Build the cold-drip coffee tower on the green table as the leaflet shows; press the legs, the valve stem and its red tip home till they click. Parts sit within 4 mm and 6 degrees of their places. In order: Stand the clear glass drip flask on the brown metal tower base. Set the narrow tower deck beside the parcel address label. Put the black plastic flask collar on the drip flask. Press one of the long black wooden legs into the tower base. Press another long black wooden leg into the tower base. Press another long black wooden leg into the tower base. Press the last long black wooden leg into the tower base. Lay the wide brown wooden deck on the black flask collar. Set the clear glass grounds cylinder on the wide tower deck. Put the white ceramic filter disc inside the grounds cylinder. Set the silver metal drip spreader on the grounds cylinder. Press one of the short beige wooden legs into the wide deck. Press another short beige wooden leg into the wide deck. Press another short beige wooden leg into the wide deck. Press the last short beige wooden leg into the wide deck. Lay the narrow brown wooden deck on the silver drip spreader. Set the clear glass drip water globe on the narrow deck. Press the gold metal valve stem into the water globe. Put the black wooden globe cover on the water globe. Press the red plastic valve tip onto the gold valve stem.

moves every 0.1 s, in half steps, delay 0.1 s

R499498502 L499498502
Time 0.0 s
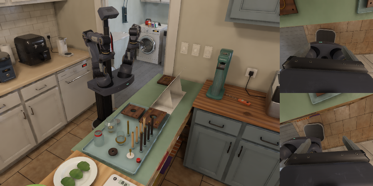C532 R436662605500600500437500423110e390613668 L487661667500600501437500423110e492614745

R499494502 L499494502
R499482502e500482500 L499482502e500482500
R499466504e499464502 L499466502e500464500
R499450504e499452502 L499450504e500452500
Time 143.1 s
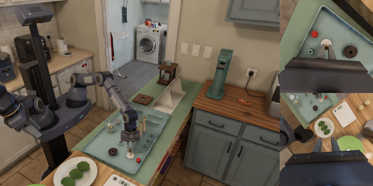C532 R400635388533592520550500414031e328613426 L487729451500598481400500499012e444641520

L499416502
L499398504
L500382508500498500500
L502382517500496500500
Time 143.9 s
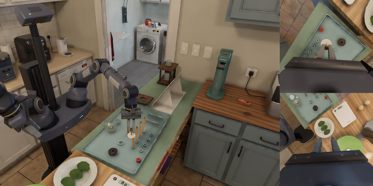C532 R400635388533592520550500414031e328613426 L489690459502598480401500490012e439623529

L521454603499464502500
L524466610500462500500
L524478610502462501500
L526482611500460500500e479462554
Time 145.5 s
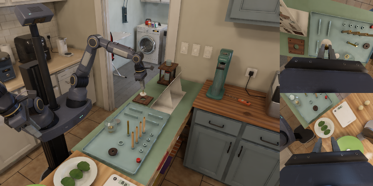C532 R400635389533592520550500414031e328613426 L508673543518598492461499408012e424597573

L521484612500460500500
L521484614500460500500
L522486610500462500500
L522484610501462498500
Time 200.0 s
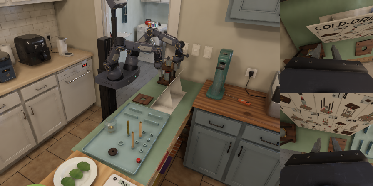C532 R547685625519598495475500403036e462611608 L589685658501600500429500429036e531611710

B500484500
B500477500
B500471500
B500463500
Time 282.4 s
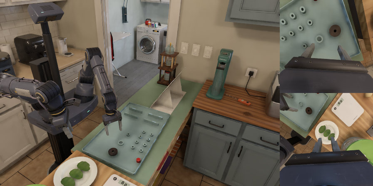C532 R422656408520598505526500403031e344612444 L461715475510598482414499449079e425610542

hold
L498514485
L497532464
L499556437
L500566425502500501500
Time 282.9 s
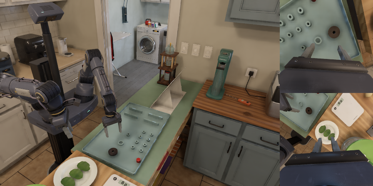C532 R422655408520598505526500403031e344612444 L461718472510598482414499449079e426613538

L498560433
L497544449
L497522474
L498506493
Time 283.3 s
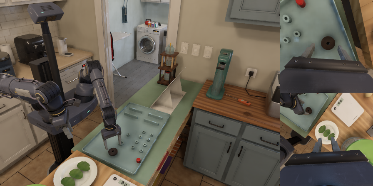C532 R422656408520598505526500403031e344612444 L461730458509598484414500449079e427627526

hold
hold
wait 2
L501498502
L501496502
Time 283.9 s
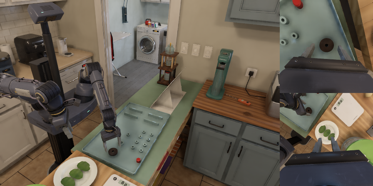C532 R422656408520598505526500403031e344612444 L460731457509598483414500449079e427628525

hold
hold
L498518501499500498500
L498538501
L497546503
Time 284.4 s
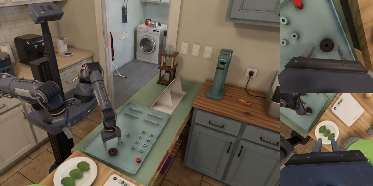C532 R422655408520598505526500403031e344612444 L461731457510598483414500449079e427628525

L499538502
L498522501
hold
hold
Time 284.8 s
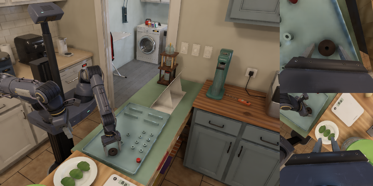C532 R422656408520598505526500403031e344612444 L460740457510598483414500449079e428633523

L499498504500500500473
hold
hold
hold
L499498502
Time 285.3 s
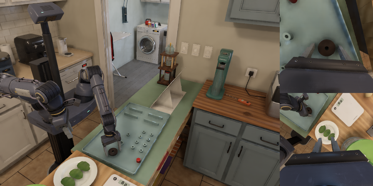C532 R422656408520598505526500403031e344612444 L460740457510598483414500449079e427633523

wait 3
L499498502500500500494
hold
hold
L499474504
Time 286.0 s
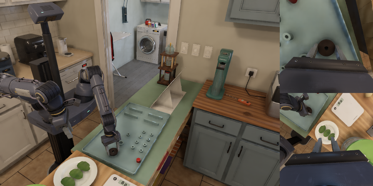C532 R422656408520598505526500403031e344612444 L460739456510598483414500449057e427633523

L502450509
L510426530500494500500
L521420558500488500500
L531416577500482500500
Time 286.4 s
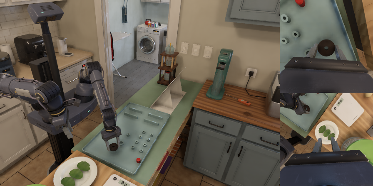C532 R422656408520598505526500403031e344612444 L462729460511598483415500447057e427627526

L536424589500480500500
L535428591500480500500
L535430591502480501500
L536428589502478501500
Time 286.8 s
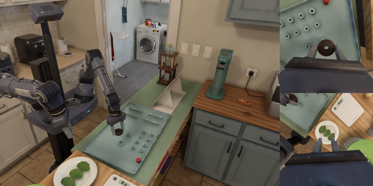C532 R422655408520598505526500403031e344612444 L469713477513598484423500436057e426612540

L537428591502478501500
L537426593500480500500
L535428591500480500500
L537428591500480500500
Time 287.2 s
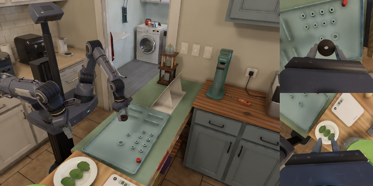C532 R422656408520598505526500403031e344612444 L475701493515598486432500427057e425602554

L535430591502480501500e485472560
L535428591502480501500
L535426591500478500500
L537426591500478500500
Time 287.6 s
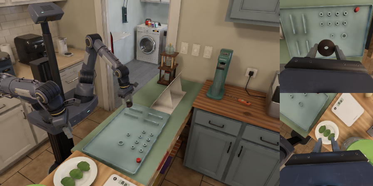C532 R422656408520598505526500403031e344612444 L483684513517598489445500417057e422595568

L537428593500480500500
L537428591502480501500
L535430591502480501500
L537428591501478498500
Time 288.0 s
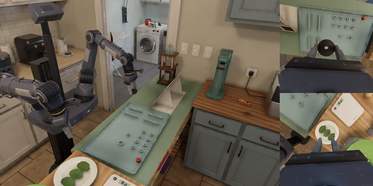C532 R422655408520598505526500403031e344612444 L491669532518598492458500409057e420592582

L535428591500480500500
L535426593500480500500
L535428591500480500500
L537428591500478500500
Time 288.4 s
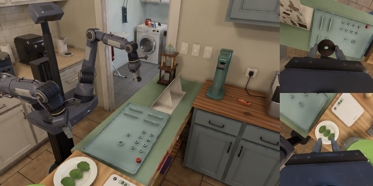C532 R422655408520598505526500403031e344612444 L497657548519598494469500405057e419591591

L535428591502478501500
L535428593502480501500
L535428591500480500500
L535428591500480500500
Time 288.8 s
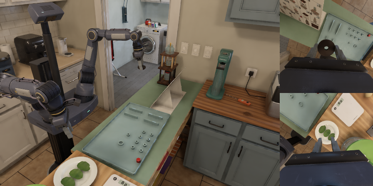C532 R422655408520598505526500403031e344612444 L506640568520598497485500401057e420591595

L534430588501480498500
L527442574501484498500
L519460551502488501500
L509478527
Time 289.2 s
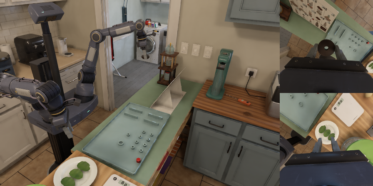C532 R422655408520598505526500403031e344612444 L512627584520598499498500400057e425593594

L503492511
hold
hold
L498500501
hold
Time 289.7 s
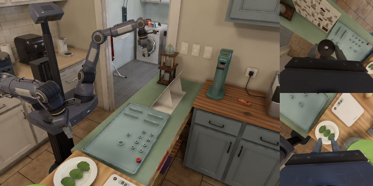C532 R422655408520598505526500403031e344612444 L513626586520598501500501400057e428594592

B500502500
B500507500
B500516500
B500525500
B500534500
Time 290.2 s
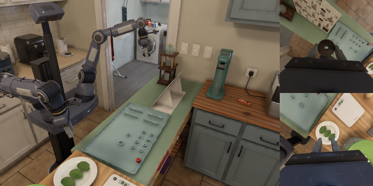C532 R423656410520598505526500403031e345612446 L514625588520598501500501400057e429594595

B500543500
B500550500
B500556500
B500562500
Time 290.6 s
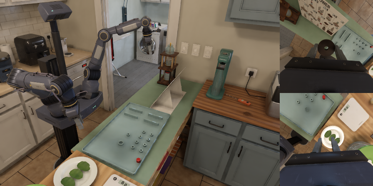C532 R432655425520598505526500403031e353612461 L523626603520598501500501400057e437594609

B500567501
B500571501
B500572501
B500575500
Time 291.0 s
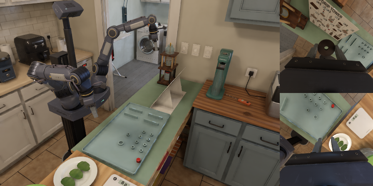C532 R444655445520598505526500403031e367612484 L534626623520598501500501400057e450594632

B500576500
B500575500
B500572500
B500571500
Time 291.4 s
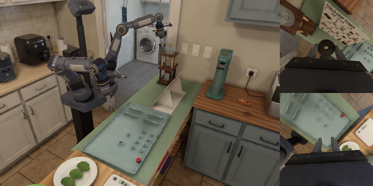C532 R459655472520598505526500403031e382612510 L549626650520598500500500400057e465594659

B500566501
B500560501
B500555500
B500547500
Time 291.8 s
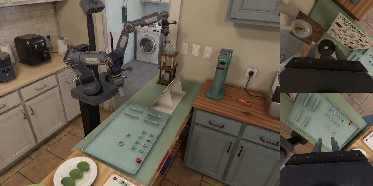C532 R475655499520598505526500403031e396612534 L565626677520598500500500400057e479594683

B500541500
B500532500
B500524500
B500515500
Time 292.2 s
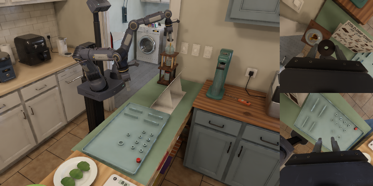C532 R483655514519598505526500403031e404612549 L573626692520598500500500400057e488594697

hold
hold
hold
hold
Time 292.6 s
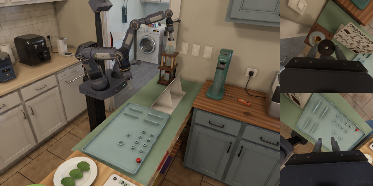C532 R485655517520598505526500403031e406612552 L575626696520598500500500400057e489594701

hold
hold
hold
L498500506
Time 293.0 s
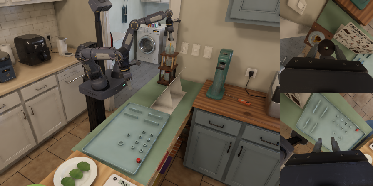C532 R485655517520598505526500403031e406612552 L575626695520598501500501400057e489594701

L503506528
L507514552
L509518565
L508516560501498498500
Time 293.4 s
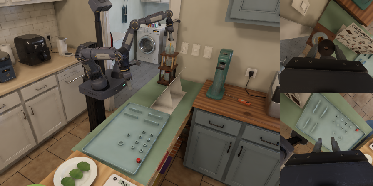C532 R485656517520598505526500403031e406612552 L576627700520598500500500400057e490594702

L503510540
hold
L497498503500500500500
L498498499
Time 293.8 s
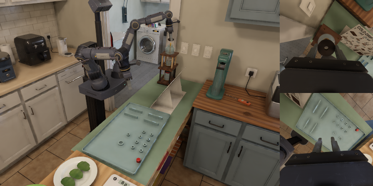C532 R485655517520598505526500403031e406612552 L577630708520598501501501400057e490595705

hold
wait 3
L496500501
hold
hold
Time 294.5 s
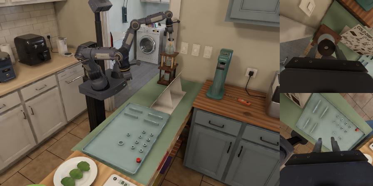C532 R485655517520598505526500403031e406612552 L577630708520598501501501400057e490595705

hold
L499510502
L500522500
L500526500
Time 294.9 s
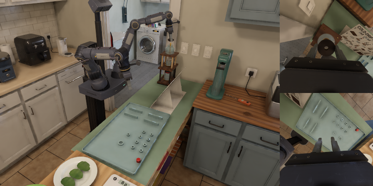C532 R485655517520598505526500403031e406612552 L577631708520598501501501400057e490595705

L498522501
L498520501
L498516501
hold
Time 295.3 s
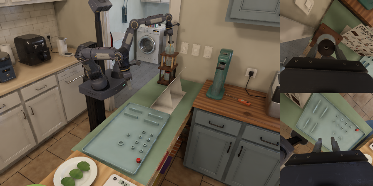C532 R485655517520598505526500403031e406612552 L577636708520598501501501400057e488594706

hold
hold
L499514502
L499526502
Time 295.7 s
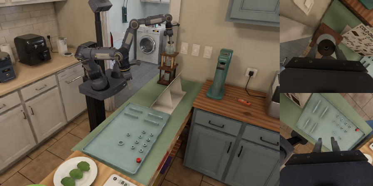C532 R485655517520598505526500403031e406612552 L577637708520598501501501400057e488594706

L498528501
L498520501
L498512501
hold
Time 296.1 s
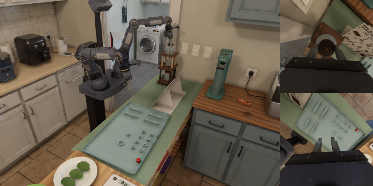C532 R485655517520598505526500403031e406612552 L577642708520598501501501400057e487594707

hold
L498500501500500500516
hold
hold
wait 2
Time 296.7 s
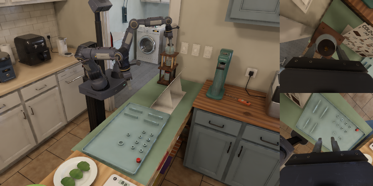C532 R485655517520598505526500403031e406612552 L577643708520598501501500400073e487594707

hold
R498496501 L498494501
R498484501 L498476501
R498468501 L499456498500502500500
R499448502 L496444476499506498500
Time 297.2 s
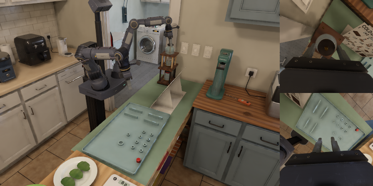C532 R485654517520598505526500403031e406612552 L577641708520598501501501400073e487594707

R498436501 L493446448499510498474
R498442501 L487470418499514496500
R498458501 L487502397500516494500
R499478502 L485524388500518494500
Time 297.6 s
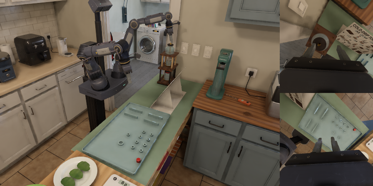C532 R485643517520598505526500403031e410611553 L576631698522598499494500400069e487594704

L485532388500520494500
R498498501 L487540391498520493500
L486548392498518493500e493498471
L486554399497516495500
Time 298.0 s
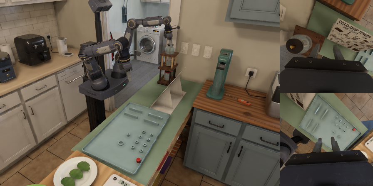C532 R485641517520598505526500403031e411611553 L574637678526597496483501402047e484592702

L486560399497518495500
L489564406497516495500
L488566408497516495500
L487570411497516495500
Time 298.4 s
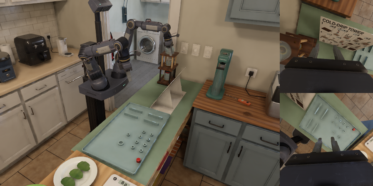C532 R485640517520598505526500403031e411611553 L572648656528595492471500404047e485593695

L487576411497516495500
L488578416497514495500
L489580418497514495500
L490580423497514495500
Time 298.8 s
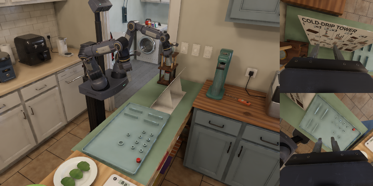C532 R485640517520598505526500403031e411611553 L570663638530594487461500408047e487595686

L489580426497512495500
L491568442497510497500
L493548459497508497500
L497524482
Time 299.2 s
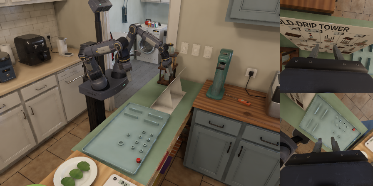C532 R485641516520598505526500403031e411611553 L568682620532593483452500412047e491599675

L497508495
hold
hold
hold
hold
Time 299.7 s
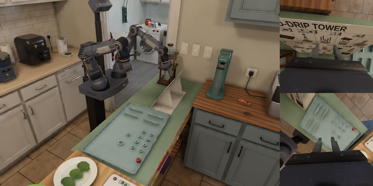C532 R485640517520598505526500403031e411611553 L568685617532593481450500413047e492600673

hold
L501498504
hold
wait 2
B500498500
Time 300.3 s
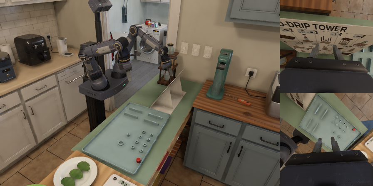C532 R485640517520598505526500403031e411611553 L568685618532593481450500413047e492600674

B500493500
B500486500
B500477500
B500469500
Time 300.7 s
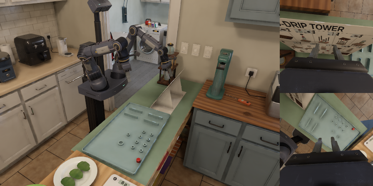C532 R484640515520598505526500403031e410611551 L567685616532593481450500413047e491600671

B500461500
B500455500
B500448500
B500442500
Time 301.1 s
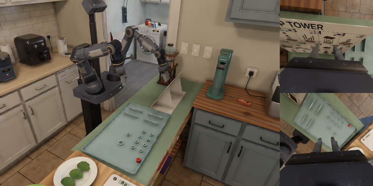C532 R476640502520598505526500403031e403611538 L560685603532593481450500413047e483600658

B500437500
B500433500
B500428500
B500427499
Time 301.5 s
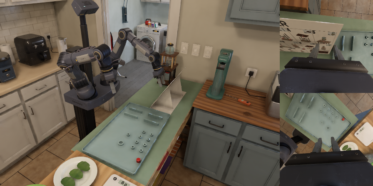C532 R462640476520598505526500403031e390611516 L545685577532593481450500413047e471600636

B500424499
B500423500
B500423500
B500424500
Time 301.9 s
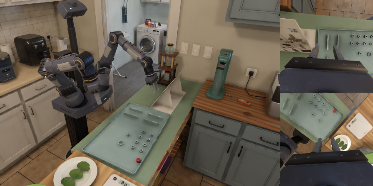C532 R448641453520598505526500403031e375611490 L532685554532593481450500413047e456600610

B500427500
B500429500
B500431500
B500437500
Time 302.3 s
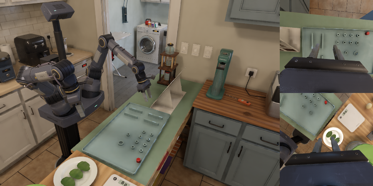C532 R433640427520598505526500403031e360611463 L517685528532593481450500413047e441600584

B500442500
B500449500
B500455500
B500462499
